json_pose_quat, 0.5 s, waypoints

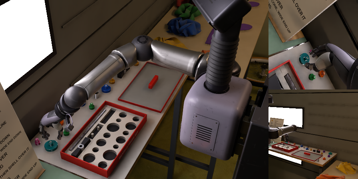R 542 143 59, 0 -1 -100, 95 32 -1, 29, tips 13 18 104, 20 60 106, 5 60 105, -9 34 55. Base. Camera -88 762 914, 36 -70 -61, -89 -46 0
{"arm": {"position": [0.542, 0.143, 0.059], "rotation": [0.003, 0.581, 0.814, -0.007], "gripper": 0.029, "thumb": [0.013, 0.018, 0.104], "index": [0.020, 0.060, 0.106], "middle": [0.005, 0.060, 0.105], "ring": [-0.009, 0.034, 0.055]}, "base": [0.000, 0.000, 0.000]}

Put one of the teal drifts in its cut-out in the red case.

{"arm": {"position": [0.557, 0.148, 0.047], "rotation": [-0.001, 0.569, 0.823, -0.001], "thumb": [0.012, 0.018, 0.104], "index": [0.020, 0.061, 0.106], "ring": [-0.009, 0.034, 0.056]}}
